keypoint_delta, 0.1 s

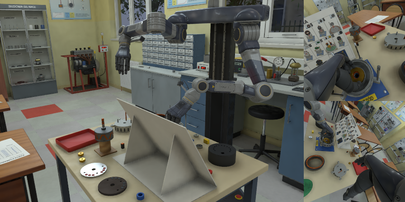R -150 227 1423, 0 100 0, -8 0 -100, 96, tips 15 -12 123, 21 106 124, 4 106 125, -13 107 122, -28 104 102. L 82 456 1148, -18 95 25, 81 0 59, 30, tips 15 -16 124, 15 -78 125, 7 -43 74, -10 -41 64, -21 -39 60. Base. Camera 1360, -1 28 96, 100 3 0

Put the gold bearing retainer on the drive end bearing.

R500500500t500500500 L499469500504500502497500496t500500500i500500500m500500500r500500501l500500500 B500500500
